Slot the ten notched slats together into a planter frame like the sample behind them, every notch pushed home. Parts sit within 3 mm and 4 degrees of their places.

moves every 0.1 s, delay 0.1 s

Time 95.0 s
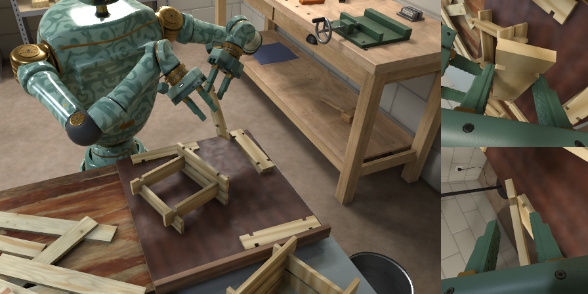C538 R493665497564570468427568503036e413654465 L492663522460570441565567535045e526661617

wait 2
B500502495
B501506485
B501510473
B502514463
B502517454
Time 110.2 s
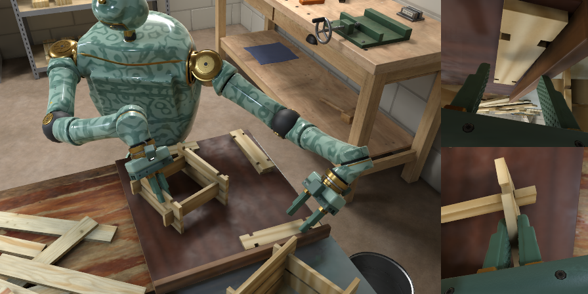C538 R465694441538582458425500433010e383674493 L548704430435570471535493406056e551681508

hold
hold
hold
R502501498 L493521499
R501498498 L493511499
R500493498 L493498501
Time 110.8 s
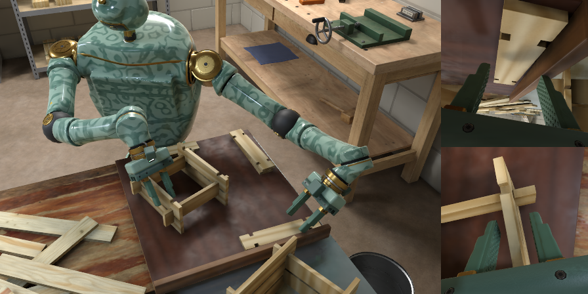C538 R465695441538583458425501433036e383674493 L548704430435571471535493406056e551681508

R493487500500501499500 L492480509
R485480505501503497500 L492462520
R473476512502508491500 L494461537e523489535
R463476514504513486500e459510500 L493472545e523495545
R453475514505517483500e451512504 L494485540e517499539
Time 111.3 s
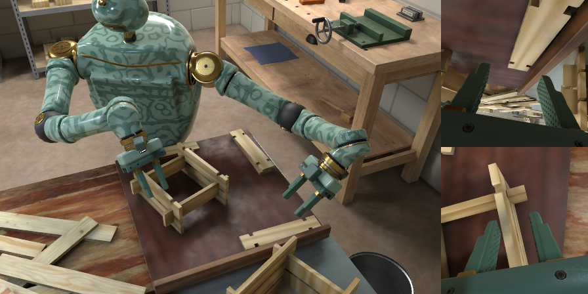C538 R459687443541581457422506438036e376672491 L545692438435572476534498406057e557677515

R448470513506518481500 L497493528
R446466510506518481500 L504501509
R448465506506517482500 L511506490e496498487
R452463502506518482500 L515510474501500501500
R456462500506518481500 L517513465
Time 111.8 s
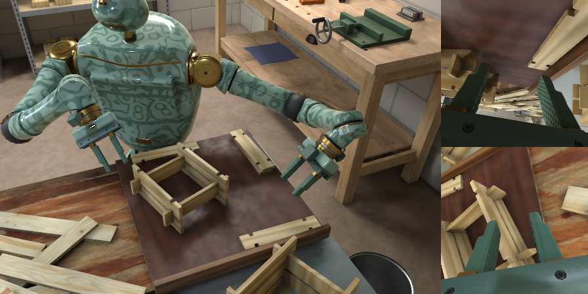C538 R433670448551570450414538466036e350675495 L546690447435572476533499406057e561676525

R464467499505517482500 L515514467
R474475498505515484500 L510514474
R484484498504512487500 L506514484
R492491499503509490500 L503513492
R496497500501505495500 L501509497
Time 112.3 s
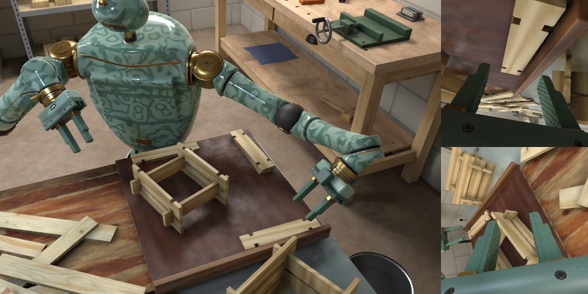C538 R416655448555558440425566496036e336672499 L552697433434571477533500406057e552674506

R499498500500502498500
Re503503499
R500500501
R500501501
hold
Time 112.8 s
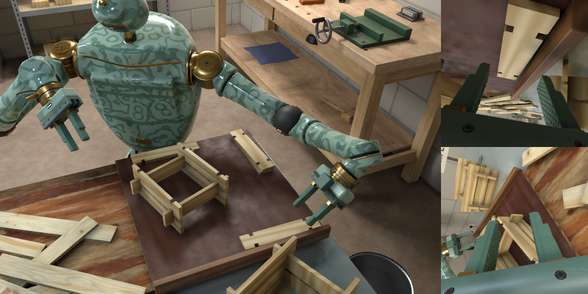C538 R416654448555557439427568498036e336673499 L552699432434572477534500406057e552675506

hold
R500500501
R500499503 L501500501
R499498504
hold
hold
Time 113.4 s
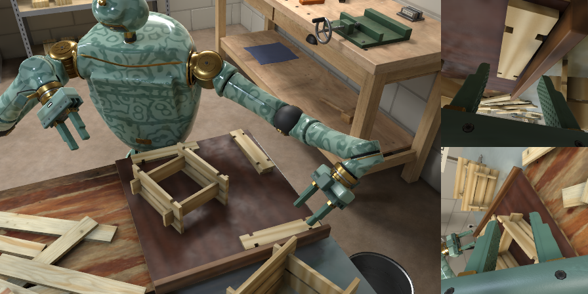C538 R416654449555557439427568498036e336672500 L552699432434572477534500406057e552675506

hold
L495507498
L490514497
R500500501 L487519496
L488519496500501499500
L490518497
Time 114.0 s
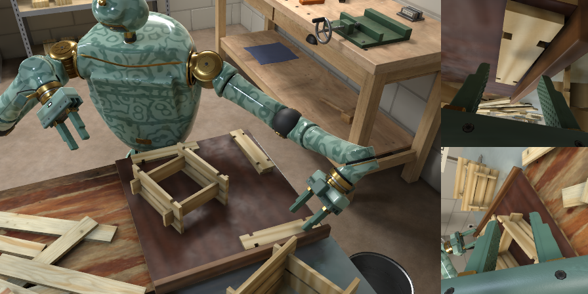C538 R416654449555557439427568498036e336672500 L549703431434571476534499406057e551679506

L491522497
L493524498
L493525499505501500460
L493525498506501500460
L493524498507502501460
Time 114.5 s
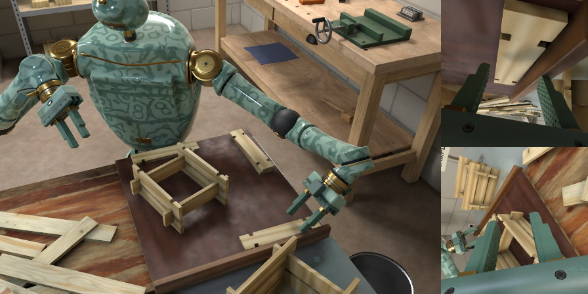C538 R415653450555557439427569498036e336672500 L548704430435571472535494406056e551681508

R501501498 L500503500501500500511
L501500500500500500500
L501500497
R500499500
hold
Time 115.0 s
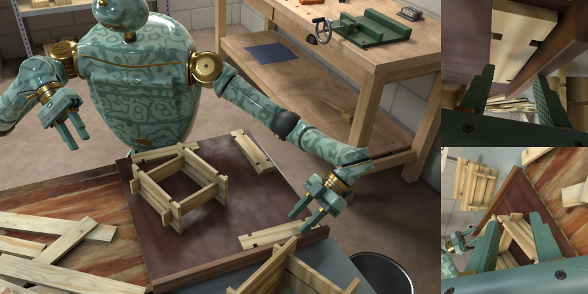C538 R415654449555557439427568498036e336672500 L548704428435570469536492407047e551681507

L499499502502501500467
L496494504506502500500
L493490505509503500500
L490492504
L487498502
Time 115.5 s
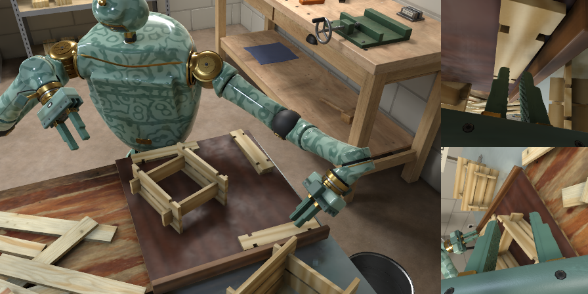C538 R416654449555557439427568498036e336672500 L547702429434572476533499406014e551678505

L485505499501500500500
L484508497
L485512496
L488513496
L492511498
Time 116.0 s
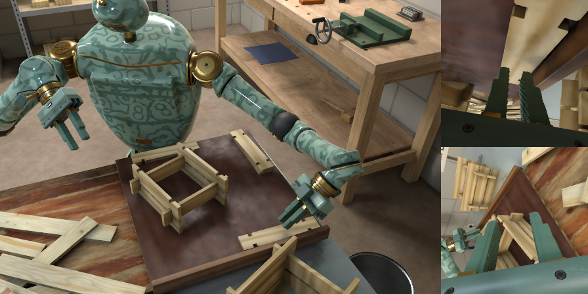C538 R415654449555557439427568498036e336672500 L539705428435572478533501405014e550682506

L495507499
L498504500
L499503500
hold
hold
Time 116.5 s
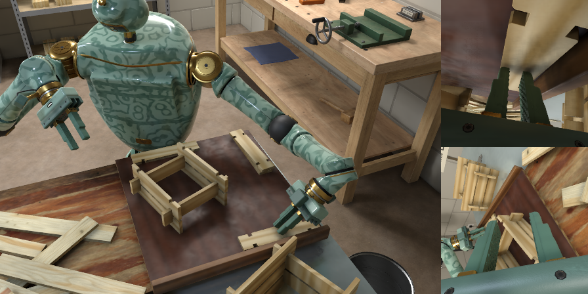C538 R415654449555557439427568498036e336672500 L537708427434572478533501405014e549684506

L500502501
L499502503
L498502506
L497502509
L497502511
L496502513
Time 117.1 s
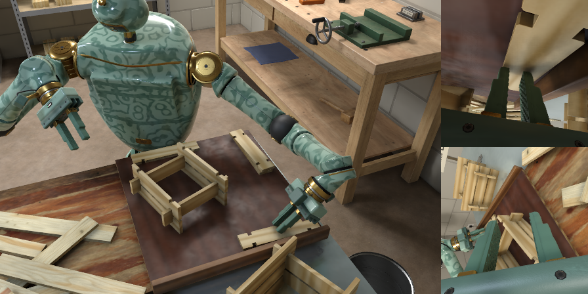C538 R415654449555557439427568498036e336672500 L536708430434572478533501406014e551685510

L495502515
L495502516
L495502516
L495501514
L496501511
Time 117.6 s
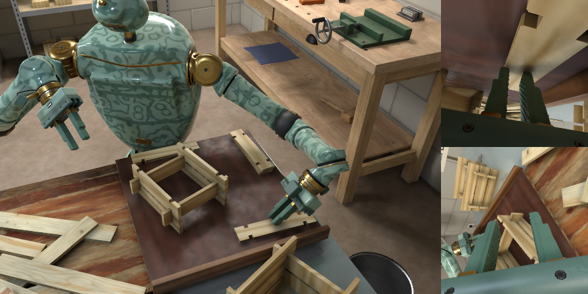C538 R415654449555557439427568498036e336672500 L534708436434572478533501406014e554687517

L497501507
L499500504
L501496502
L506490503500500500540
L519483506500500500540
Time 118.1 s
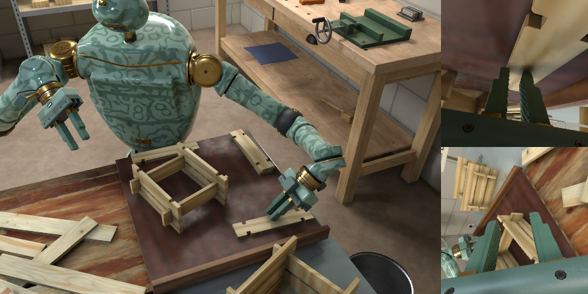C538 R416654449555557439427568498036e336672500 L533708439434572478533501405014e556687520

L532480510500500500535
L534481510
L528485509
L516492505
hold
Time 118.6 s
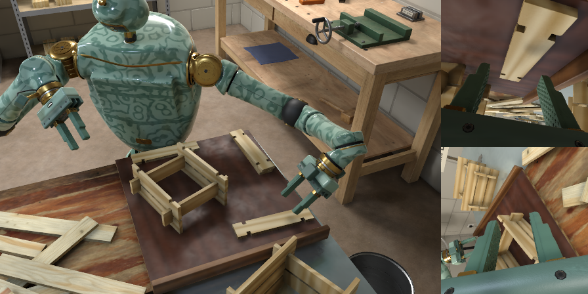C538 R416654449555557439427568498036e336672500 L546699443434572478533501406056e560678522

L500500501
hold
L500499501
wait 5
L499499500
hold
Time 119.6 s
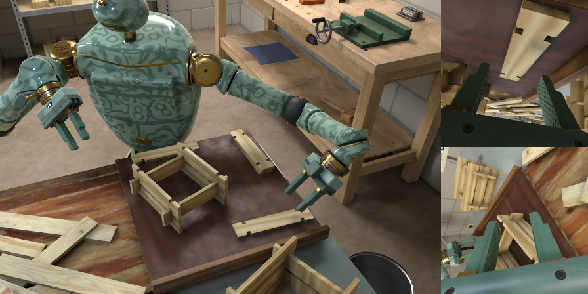C538 R416654449555557439427568498036e336672500 L548698444434572478533501406056e560677522

hold
hold
L496508496499501500500
L491516492499502500500e491515490
L488520490499502500500
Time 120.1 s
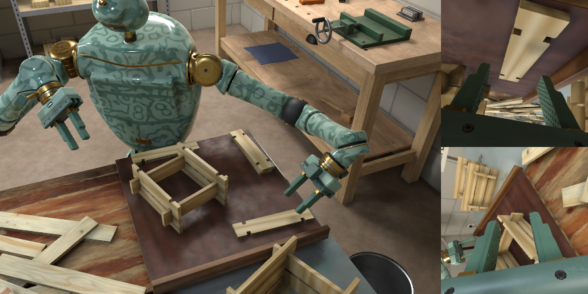C538 R416654449555557439427568498036e336672500 L546701442434572478532501405056e560678521

L489520491
L492517495
L495512498
L497508500
L499504500500501500460
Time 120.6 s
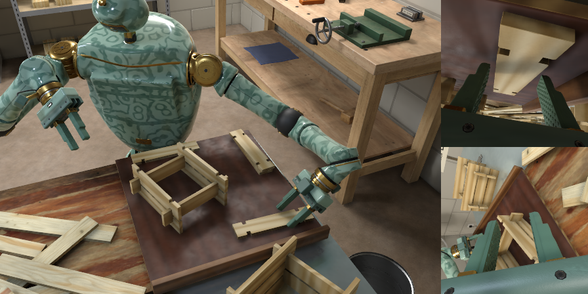C538 R416654449555557439427568498036e336672500 L542710439434572479531500405056e555685518

L500501500500501500460
L500500500500500500460
L500500501500499500490
L499498501500500500490
R500500500500502499500 L497489501500500500490
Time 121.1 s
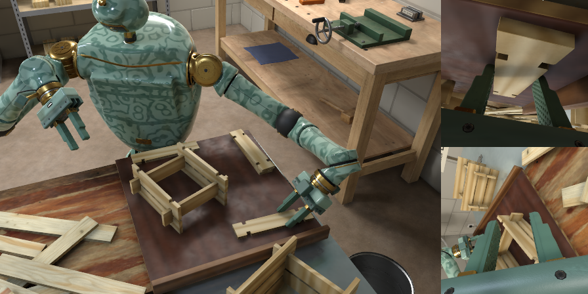C538 R416654449555557439427568498036e336672500 L542710439434572479530500405045e555686517

R500500500499504497500 L493478501
R500500502498507494500 L482470502500499500500
R500501502498511492500 L470466503501498501500
R501503502498512492500 L459465504502497503500
R502503502498511493500 L452466504503496504500e502495500
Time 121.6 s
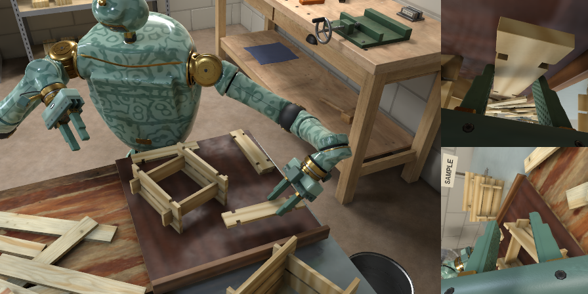C538 R416655449551550430435576507036e336676501 L530696440434572478533502406045e558681519

R502503502498509494500 L449468505504495504500e499497497
R502502502498509494500 L447470506504495505500
R502501503498508494500 L446471506504496505500
R502501503499508495500 L445473506504496505500
R502500502499507495500 L444474506503495504500
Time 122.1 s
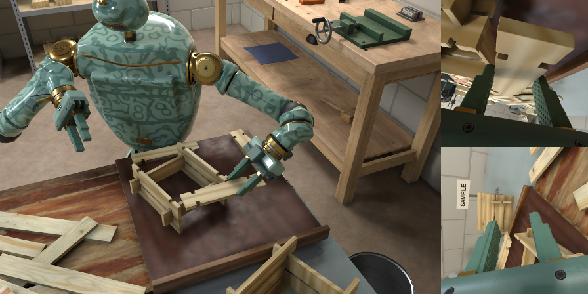C538 R417656450544543421445583514036e338680501 L503681443431569478540511409045e557678516

R502497502499507495500 L444474508503495504500e489500479
R503496502498507495500 L444474508503496505500e485501475
R503496501498508495500 L444475507504496505500e482499472
R503495501498508494500 L444476508504495504500e479496471
R504493502499508494500 L444476509504495504500e477495470
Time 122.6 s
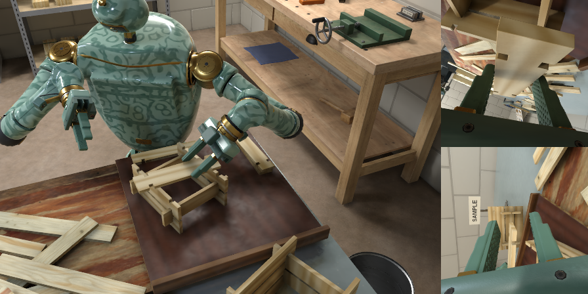C538 R418655450537537415455587518036e342681499 L477670446429567477546519414045e551678506

R504493501499509494500 L443476509504495505500e474494469
R505493499498509494500 L445478508505494506500e471493469
R505493497498508494500 L448479508505493506500
R506494496498507495500 L455482508505493506500
R508498494 L468486506505494505500
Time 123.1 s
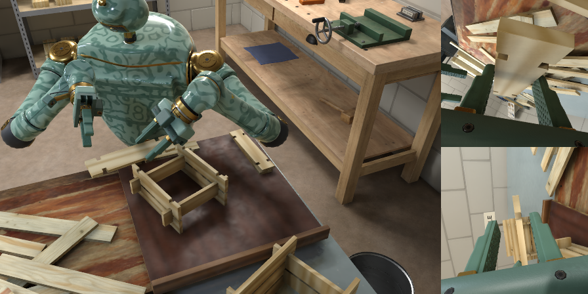C538 R421652449528531409468592522036e349681497 L449659451427564475554531421045e538674490

R509501492500502499500 L480491504504495504500
R505501494 L491495502502497503500
R502500498 L497498501
hold
hold
